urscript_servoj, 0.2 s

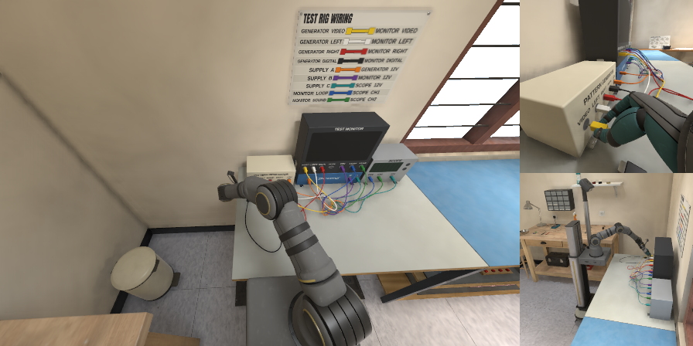R joints -22 61 18 76 96 -70 10, 606 155 51, 72 -3 -69, -3 -100 1, 2, tips 13 28 104, 13 48 105, 6 38 53. Torso joints 563. Base. Head -3 45. Camera 21 155 718, 71 -4 -71, -5 -100 0
servoj([-0.3759, 1.0680, 0.3055, 1.3204, 1.6733, -1.2217, 0.1709])
rq_move(250)
set_thumb([0.013, 0.028, 0.104])
set_index([0.013, 0.048, 0.105])
set_middle([0.006, 0.038, 0.053])
set_torso([0.563])
set_base([0.000, 0.000, 0.0000])
set_head([-0.0528, 0.7845])

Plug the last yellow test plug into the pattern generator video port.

servoj([-0.3778, 1.0758, 0.3054, 1.3065, 1.6732, -1.2224, 0.1661])
rq_move(255)
set_thumb([0.017, 0.053, 0.093])
set_index([0.019, 0.023, 0.092])
set_middle([0.005, 0.038, 0.053])
set_head([-0.0550, 0.7839])
